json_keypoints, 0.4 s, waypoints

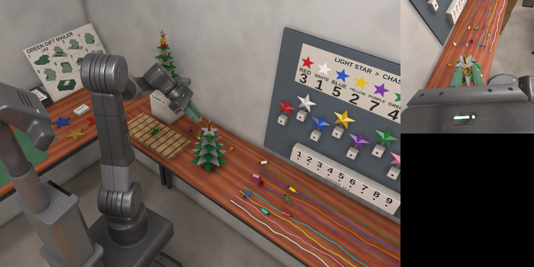R 478 -40 274, 18 -67 -72, -97 -24 -1, 22. Base. Camera -365 -581 1112, 62 39 -68, 53 -85 0
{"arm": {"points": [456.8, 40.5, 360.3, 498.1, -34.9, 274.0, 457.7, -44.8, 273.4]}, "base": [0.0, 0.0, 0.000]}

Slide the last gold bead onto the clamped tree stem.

{"arm": {"points": [462.9, -2.1, 377.2, 502.6, -77.3, 292.0, 484.0, -84.5, 291.9]}, "base": [0.1, 0.1, 0.000]}
